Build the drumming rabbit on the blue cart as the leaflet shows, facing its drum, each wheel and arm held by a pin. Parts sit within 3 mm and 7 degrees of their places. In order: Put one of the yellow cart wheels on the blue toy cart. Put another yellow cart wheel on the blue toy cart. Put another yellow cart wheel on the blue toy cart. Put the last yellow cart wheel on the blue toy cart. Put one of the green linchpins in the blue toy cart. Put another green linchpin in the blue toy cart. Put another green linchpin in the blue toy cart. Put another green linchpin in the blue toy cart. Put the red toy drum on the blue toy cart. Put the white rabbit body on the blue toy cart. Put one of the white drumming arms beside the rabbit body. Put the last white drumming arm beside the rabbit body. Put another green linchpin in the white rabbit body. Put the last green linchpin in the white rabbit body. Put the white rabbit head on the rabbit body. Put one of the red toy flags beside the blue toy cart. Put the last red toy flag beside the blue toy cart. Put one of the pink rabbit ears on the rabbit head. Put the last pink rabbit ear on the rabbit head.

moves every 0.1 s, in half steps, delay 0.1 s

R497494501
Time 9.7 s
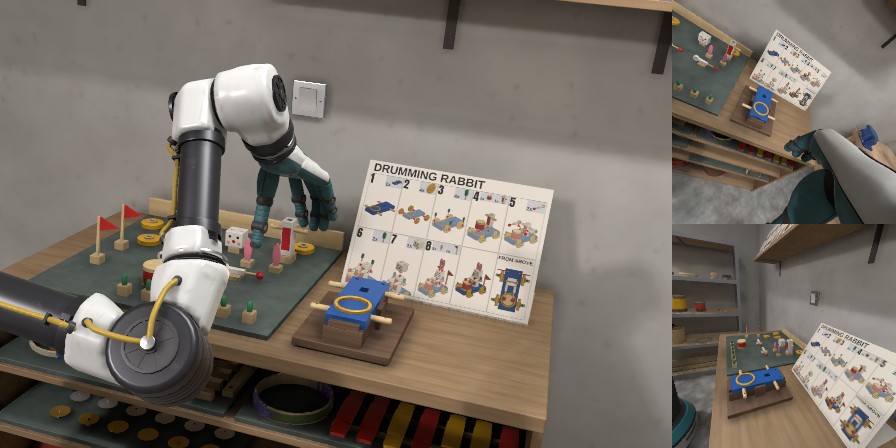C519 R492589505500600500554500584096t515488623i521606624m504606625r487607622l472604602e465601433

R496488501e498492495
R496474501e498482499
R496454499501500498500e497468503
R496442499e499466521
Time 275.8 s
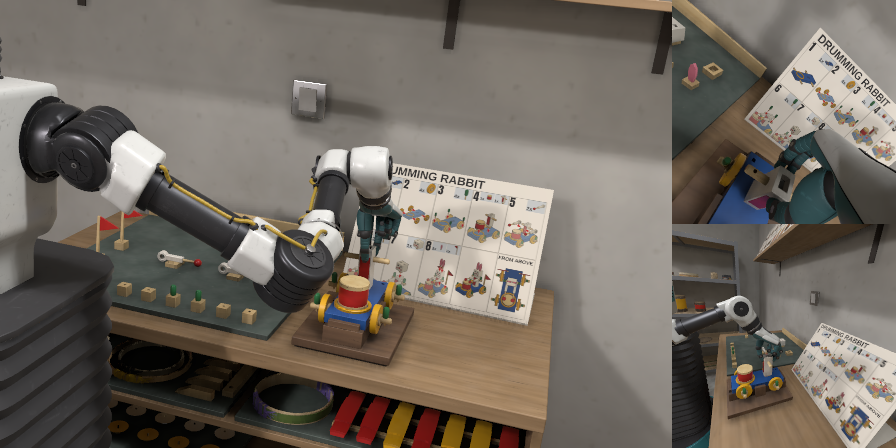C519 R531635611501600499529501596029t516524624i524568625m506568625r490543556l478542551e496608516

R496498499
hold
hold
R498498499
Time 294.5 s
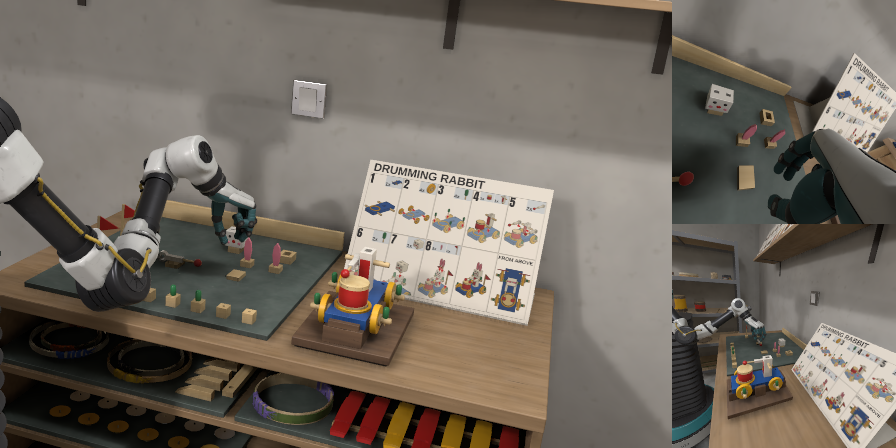C519 R455645642504600503571495570023t514527624i524566626m506566625r490540566l478539559e416637556

R415536548502460501500
R416536546500460500500
R415536548500460500500
R418536545500462500500
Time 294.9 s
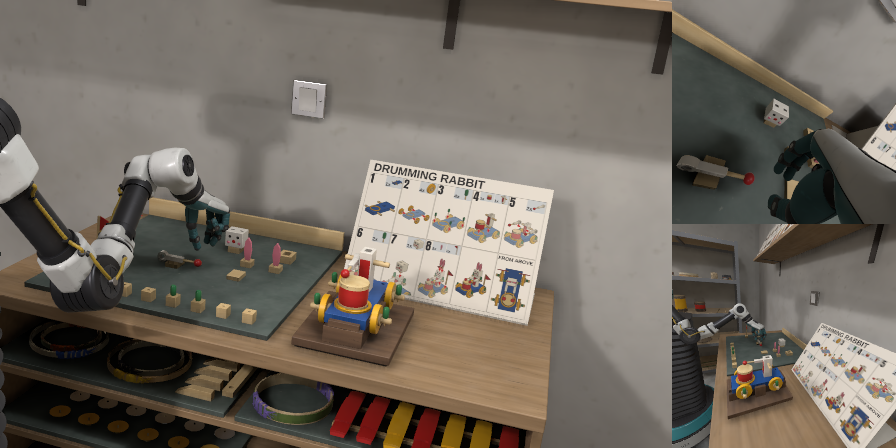C519 R439653652502600504550495587023t514527624i524566626m506566625r490540566l478539559e403641561

R429532538502466501500
R445524529502474501500
R469512515502486501500
hold
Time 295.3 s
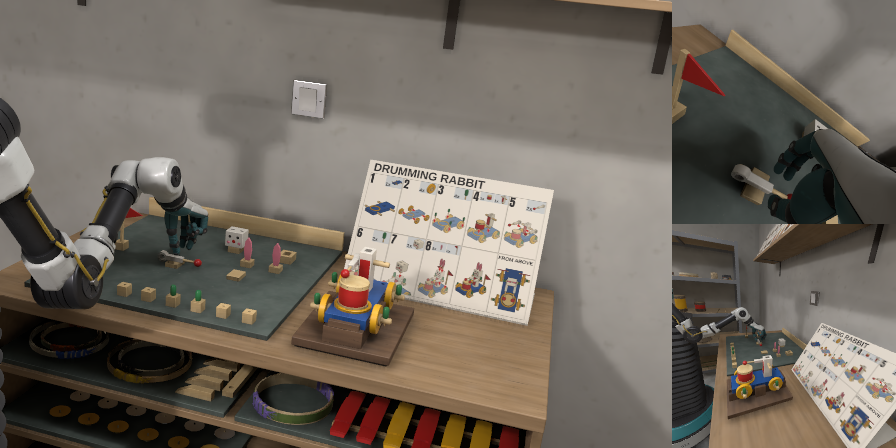C519 R428658658501600505533495594023t514527624i524566626m506566625r490540566l478539559e396642564

R496498499
R498496499500500500500
hold
hold
hold
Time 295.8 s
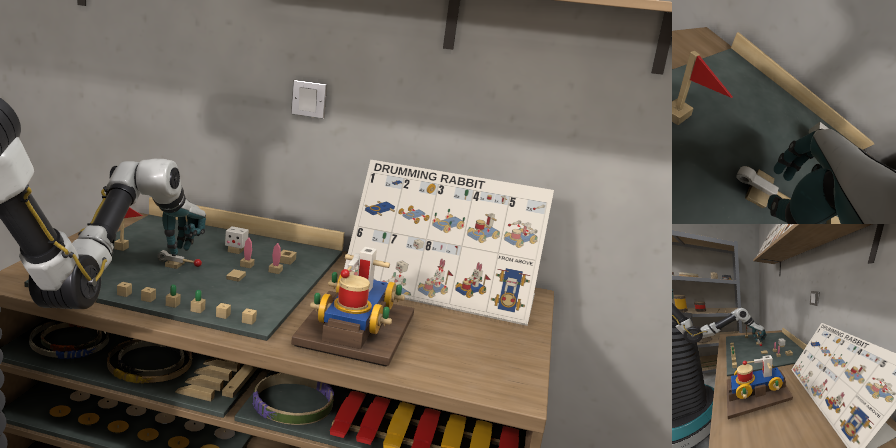C519 R427658658501600505533495594023t514527624i524566626m506566625r490540566l478539559e396642564

R498508499
R498518499
R498524499497500501500
R498520499
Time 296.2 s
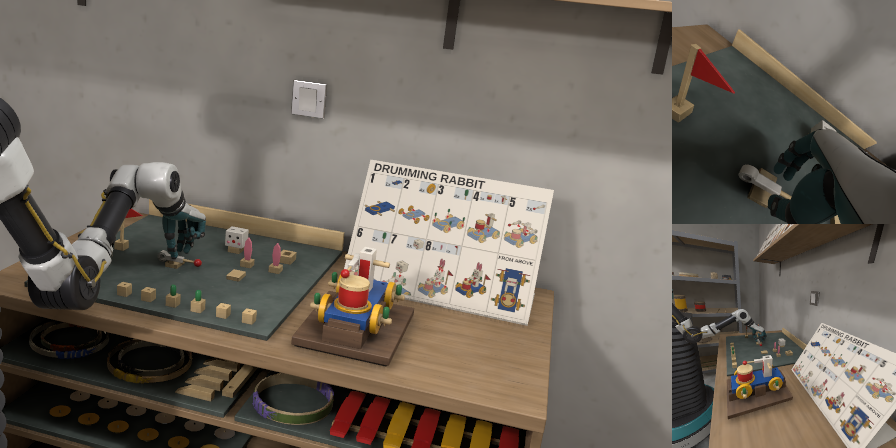C519 R428662659501600504533496594023t514527624i524566626m506566625r490540566l478539559e395642563

R498512499
hold
hold
hold
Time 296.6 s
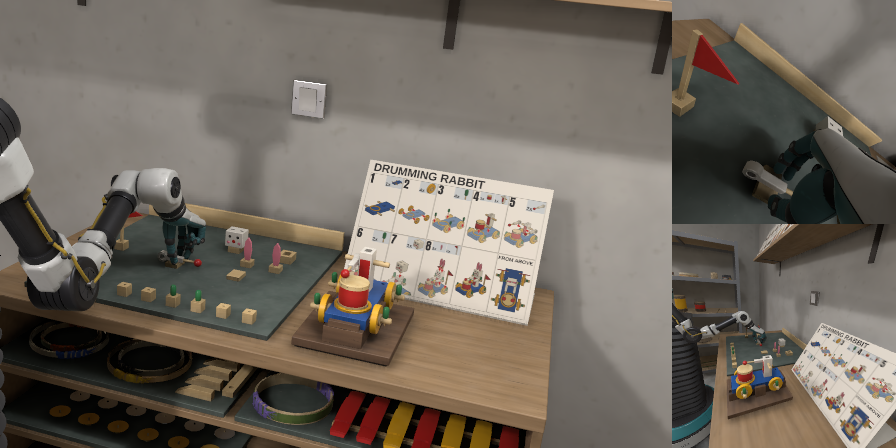C519 R428664659501600504533496594023t514527624i524566626m506566625r490540566l478539559e395643563

R498496499t501505500i500494500m500495500
R498498499502502501500
Rt500505500i500494500m500495500
Rt500504500i500494500m500495500
Rt500504500i500494500m500495500
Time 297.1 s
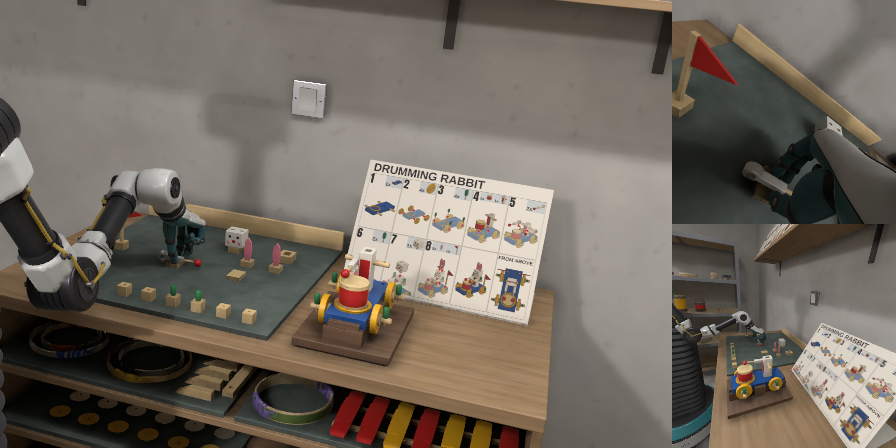C519 R428664659500600504534496594012t515533624i524559626m506560625r490540566l478539559e395643562

Rt500504500i500494500m500495500
R498498499t500501499i500498499m500499499
R498498499t501508497i499496498m500497498r500500499l501500499
Rt502515495i498493497m500494497r500500497l501500497
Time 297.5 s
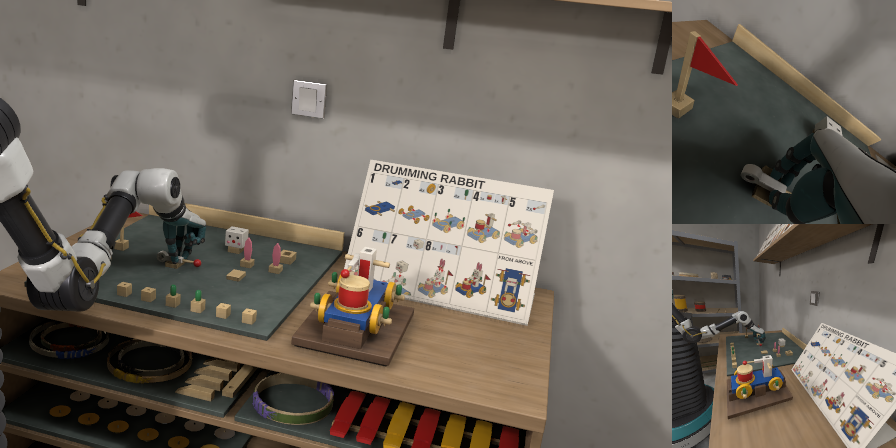C519 R428664659500600504534496594009t515532624i524556626m506558625r490540566l479539559e395643563

Rt502519494i498491497m499492497
Rr500500497
Rm499492496r500500497l500500498
Ri498491496l500500498
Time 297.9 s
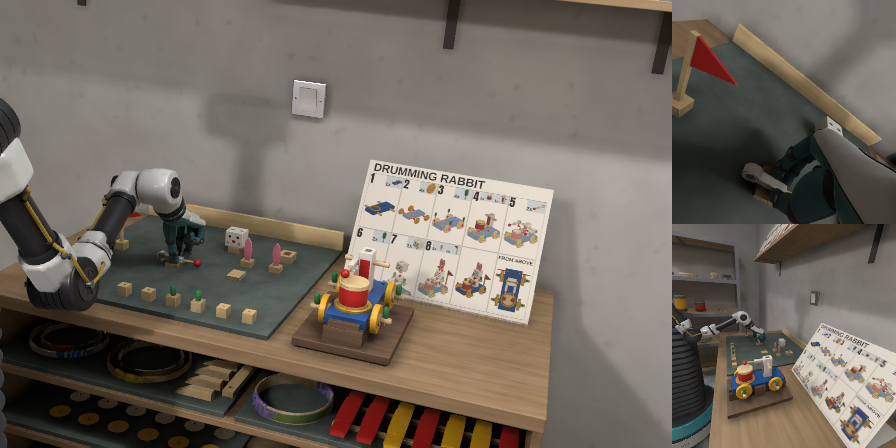C519 R428664659500600504533496594007t515534624i524556626m506557625r490540562l479540556e395643563

Rr500500497l500501498
hold
Rm500493497r500501497l500501498
hold
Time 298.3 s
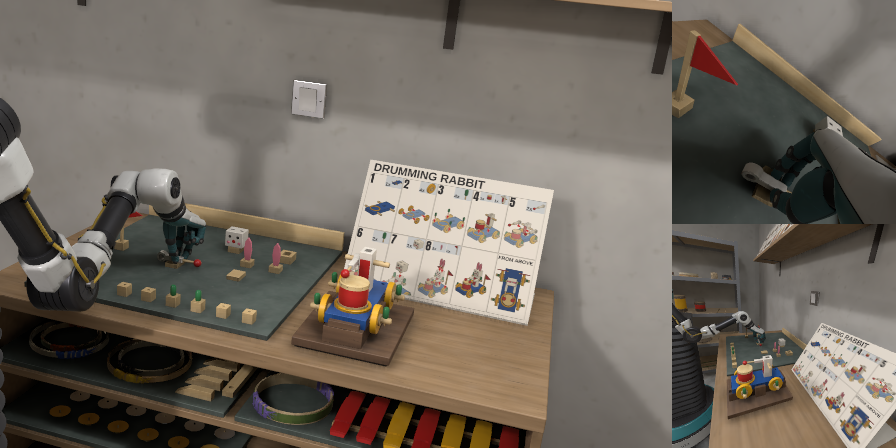C519 R428664659500600504533496594007t515534624i524556625m506557625r490540559l479541554e395643563

R501484498
R506460496501504498500r500501498l500501498
R525444490501514498500
R549446481500526500500
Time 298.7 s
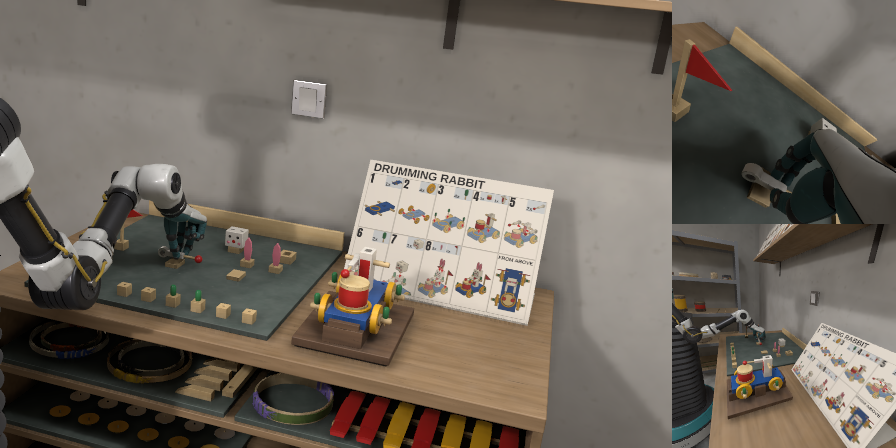C519 R429658658501600505537495593007t515534624i524555625m506557625r490541557l478542551e397642564

R569454474498534499500r499501499
R577458470498538499500
R577460470498540499500
R577462470500540500500
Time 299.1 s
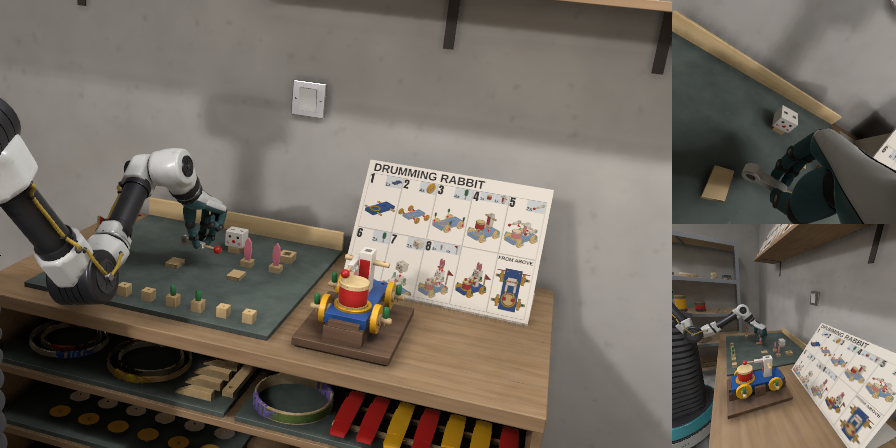C519 R444651653502600503558496581007t515534624i524555625m506557625r490542556l478542551e406639564

R578462471500540500500
R579462469498540499500
R578460471498540499500
R577460470498540499500
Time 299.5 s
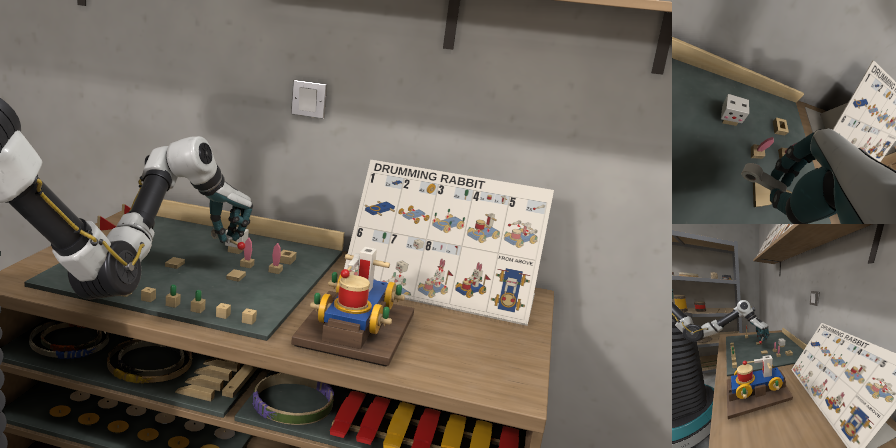C519 R460644647502600502578497563007t515534624i524555625m506557625r490542556l478542551e415634564

R578460471499542497500
R577462468499542497500
R577462470498540499500
R578460471500540500500
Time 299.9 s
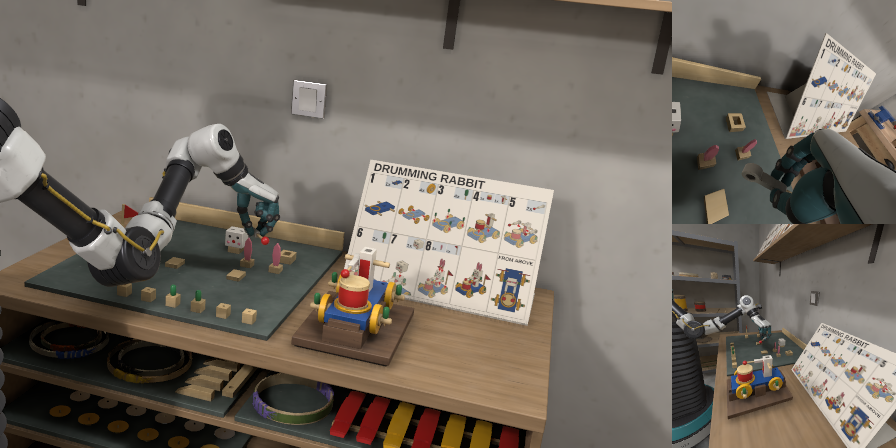C519 R476637642503600501592497539007t515534624i524555625m506557625r490542556l478542551e422627566

R578460471500540500500
R578462471499540497500
R577462468499540497500
R577462470499540497500
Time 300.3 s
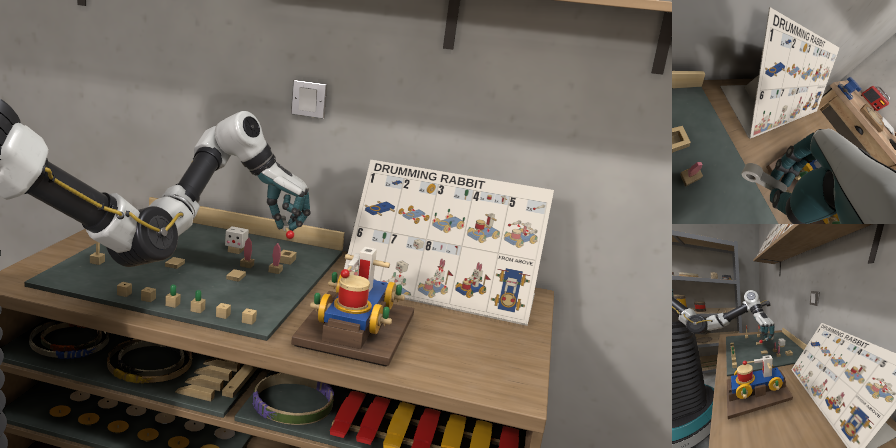C519 R492630636503600499599497512007t515534624i524555625m506557625r490542556l478542551e428618571

R577460470498540499500
R578460471498540499500
R570464472498536499500
R555470477501530498500
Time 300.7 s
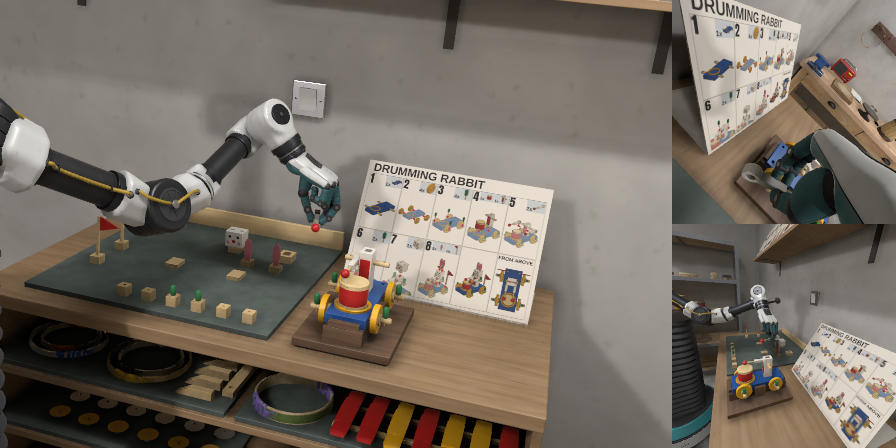C519 R507624631502600498599497485007t515534624i524555625m506557625r490542556l478542551e432605578

R535478485501518498500
hold
hold
hold
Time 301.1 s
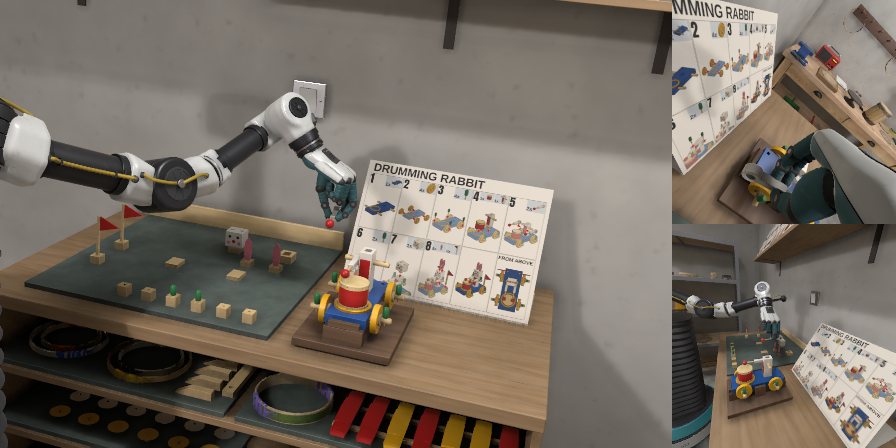C519 R512621629503600498597497477007t515534624i524555625m506557625r490542556l478542551e433600581

R497496497501502498500
hold
R497496497500500500500
R496496499
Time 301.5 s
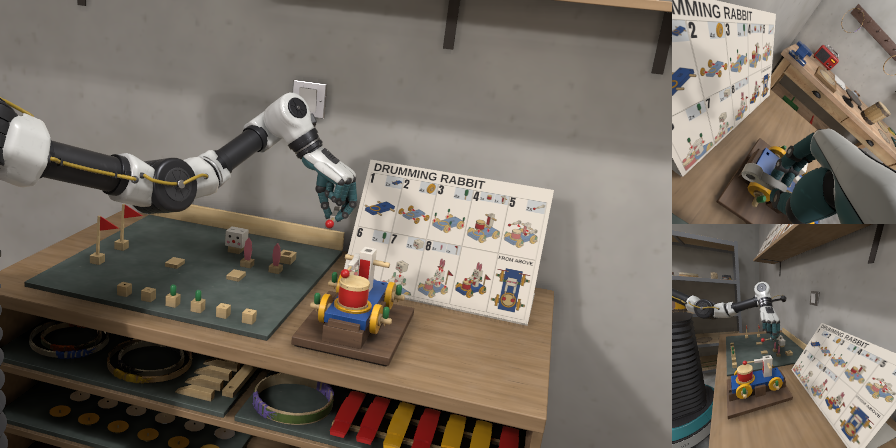C519 R512621629503600498597496477007t515534624i524555625m506557625r490542556l478542551e433600581

hold
hold
B499494494
B498483484
B497472473
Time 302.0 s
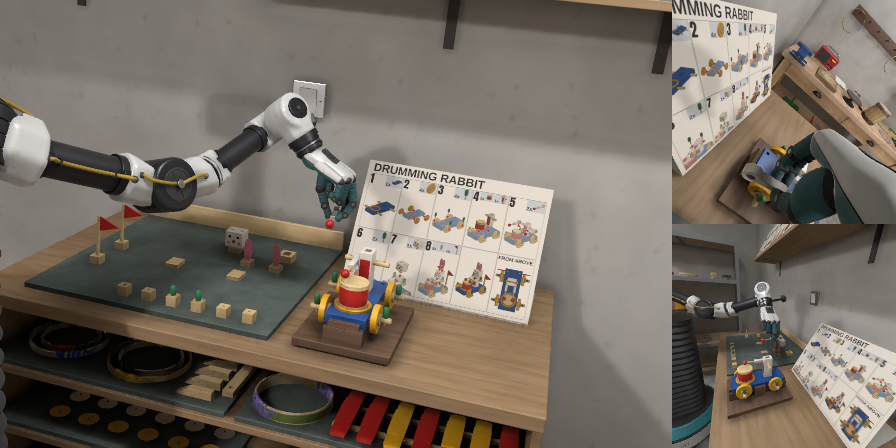C519 R514621627503600497597496476007t515534624i524555625m506557625r490542556l478542551e436600578

B496465466
B495463464
B496466467
B497474476
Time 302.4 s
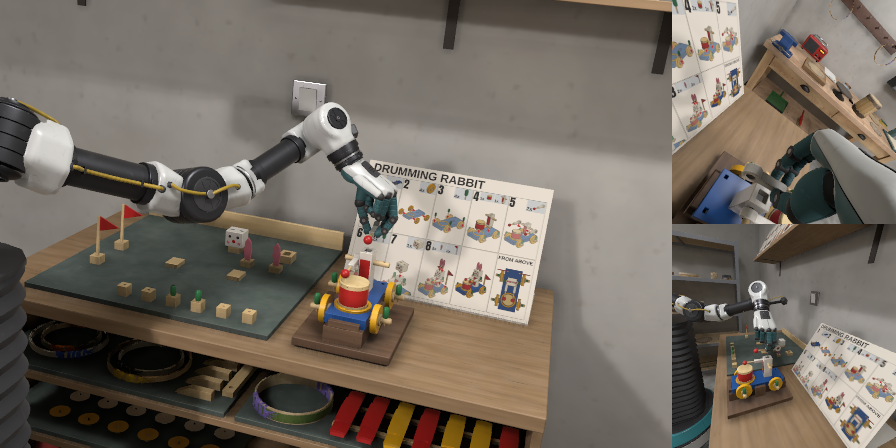C519 R539622604502600497594497467007t515534624i524555625m506557625r490542556l478542551e455600563

B498486486
hold
hold
hold
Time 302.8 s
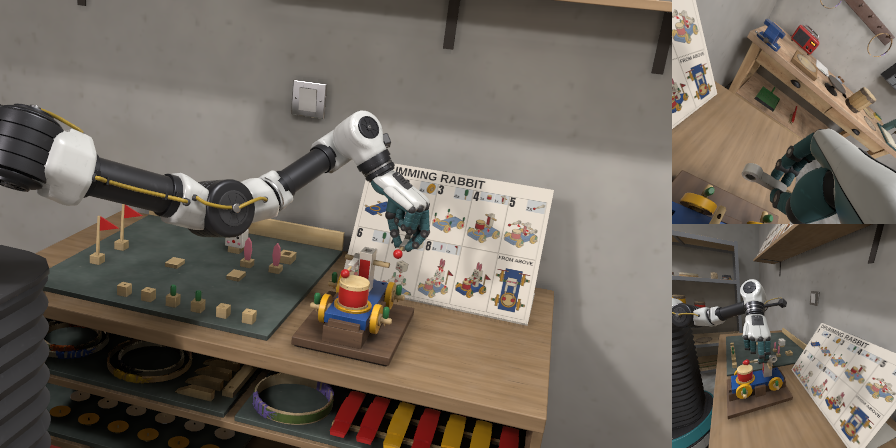C519 R545621596503600497593497463007t515534624i524555625m506557625r490542556l478542551e459600559

hold
hold
hold
hold
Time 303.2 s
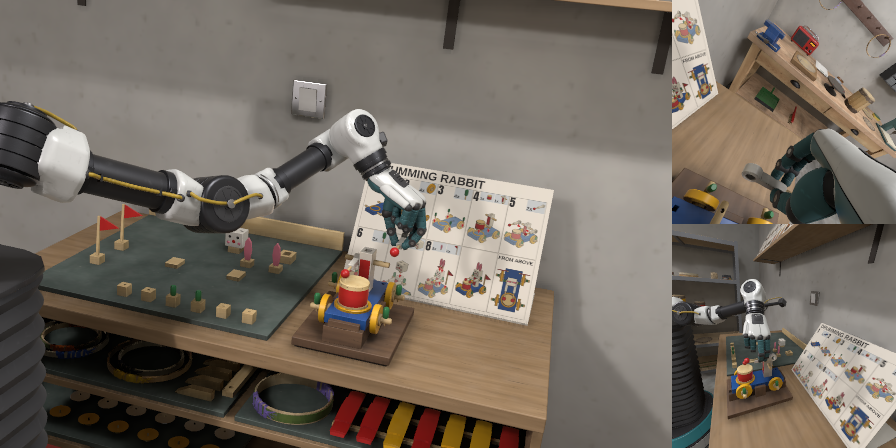C519 R545622596502600497593497463007t515534624i524555625m506557625r490542556l478542551e459600559

Rt503517494m499492496r500501500
hold
hold
R497500497
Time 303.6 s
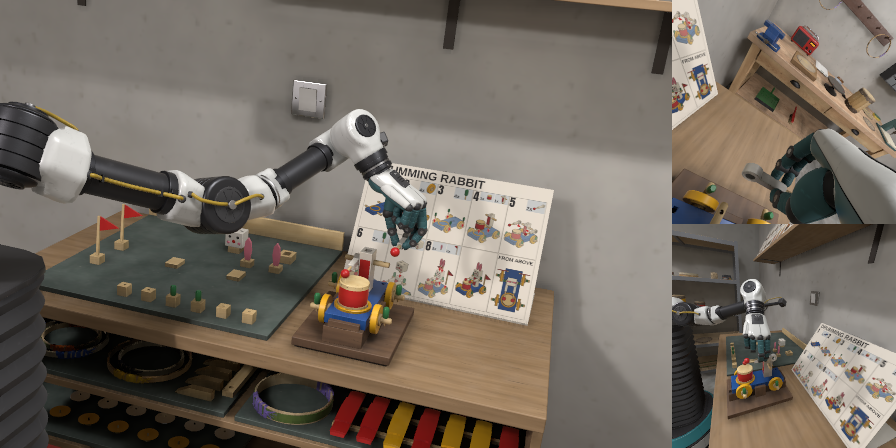C519 R544621596503600497593497463007t515534624i524556625m506557625r490543556l478542551e459600559

R497516497
R496536499501500498500
R496558501
R491566501501500496500
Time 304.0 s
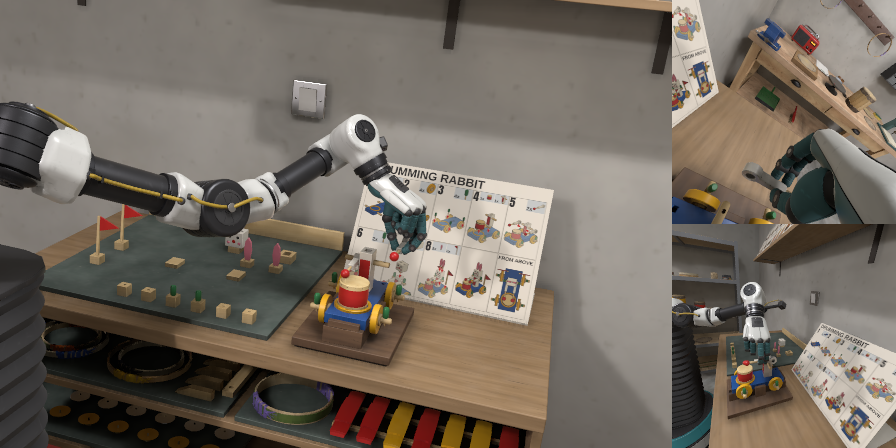C519 R545627596503600497593496464007t515534624i524556625m506557625r490543556l478542551e458603558

R482552504
R472528507
R477508505
hold
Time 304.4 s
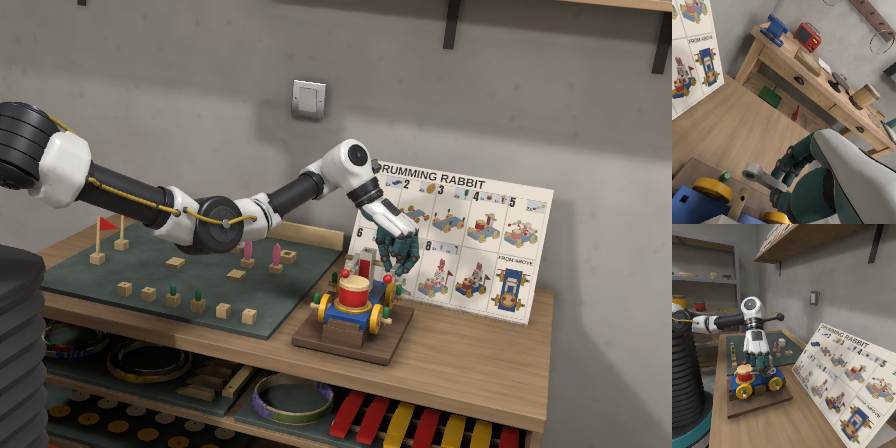C519 R542636597504600498593495463007t515534624i524556625m506557625r490543556l478542551e456610556

R496496499502500501500
hold
hold
hold
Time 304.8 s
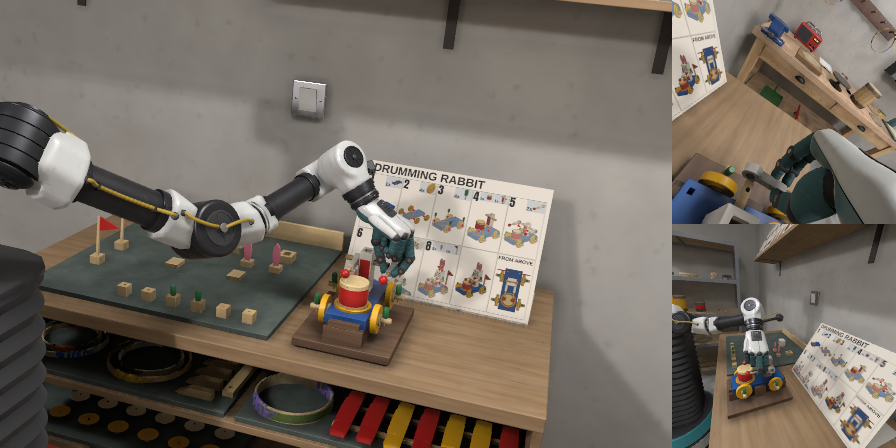C519 R541636597504600499593496463007t515534624i524556625m506557625r490543556l478542551e456610555

R497494497499498497500
R494496498499496496500
R488496498
R482496502
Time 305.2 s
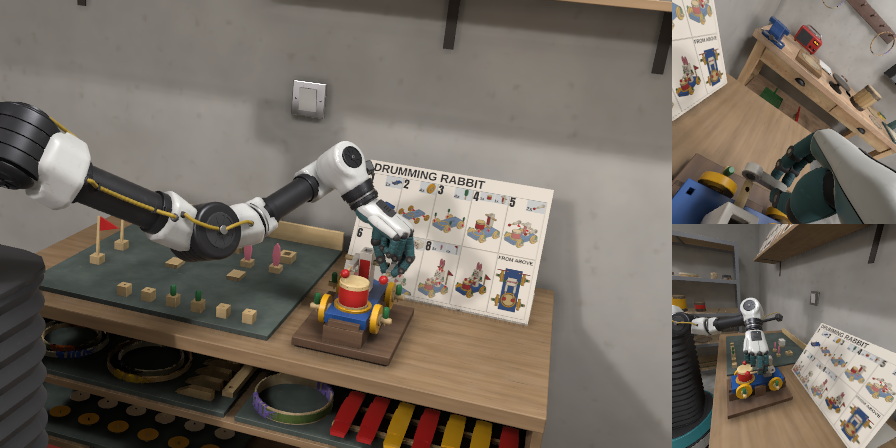C519 R540636597506600498594494465007t515534624i524556625m506557625r490543556l478542551e456611554

R475496506
R469498508
R465496509
R468496508502500501500
